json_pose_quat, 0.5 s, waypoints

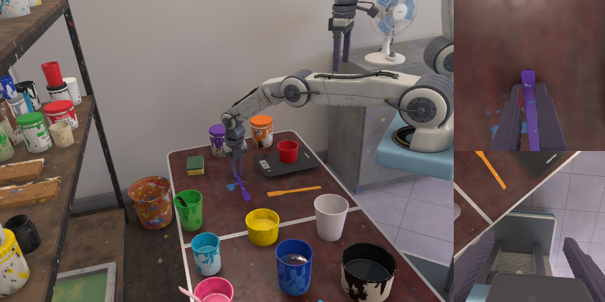R 556 -46 1102, 0 0 -100, 0 -100 0, 80. L 878 110 693, 7 -7 -99, -70 -71 0, 13. Camera 209 1105 1478, 50 -71 -50, -84 -53 -9
{"right": {"position": [0.556, -0.046, 1.102], "rotation": [0.000, -1.000, 0.000, 0.000], "gripper": 0.080}, "left": {"position": [0.878, 0.110, 0.693], "rotation": [0.019, 0.924, -0.380, 0.047], "gripper": 0.013}}

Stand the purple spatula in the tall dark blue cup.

{"left": {"position": [0.870, 0.112, 0.734], "rotation": [0.020, 0.923, -0.380, 0.047], "gripper": 0.000}}
